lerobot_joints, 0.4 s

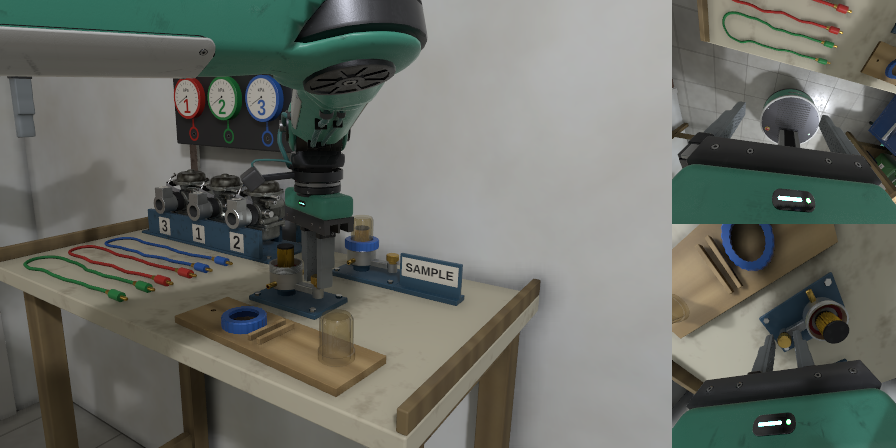R joints 92 29 -108 70 -82 75 -115, 722 -220 48, -1 0 -100, 43 90 0, 27. L joints 101 41 -86 112 -77 97 -108, 512 156 254, -1 -1 -100, 0 -100 1, 110. Torso joints 550. Camera 139 -613 296, 82 51 -24, 53 -85 0
{"right_j1.pos": 92.1, "right_j2.pos": 29.2, "right_j3.pos": -108.3, "right_j4.pos": 69.5, "right_j5.pos": -82.0, "right_j6.pos": 74.6, "right_j7.pos": -115.3, "right_grip.pos": 25, "left_j1.pos": 101.3, "left_j2.pos": 41.5, "left_j3.pos": -85.9, "left_j4.pos": 112.4, "left_j5.pos": -77.3, "left_j6.pos": 97.1, "left_j7.pos": -107.9, "left_grip.pos": 100, "t1.pos": 549.5}

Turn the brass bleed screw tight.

{"right_j1.pos": 91.7, "right_j2.pos": 29.1, "right_j3.pos": -107.6, "right_j4.pos": 69.3, "right_j5.pos": -82.4, "right_j6.pos": 75.0, "right_j7.pos": -132.9, "right_grip.pos": 0, "left_j1.pos": 101.3, "left_j2.pos": 41.5, "left_j3.pos": -85.9, "left_j4.pos": 112.4, "left_j5.pos": -77.3, "left_j6.pos": 97.1, "left_j7.pos": -107.9, "left_grip.pos": 100, "t1.pos": 549.6}
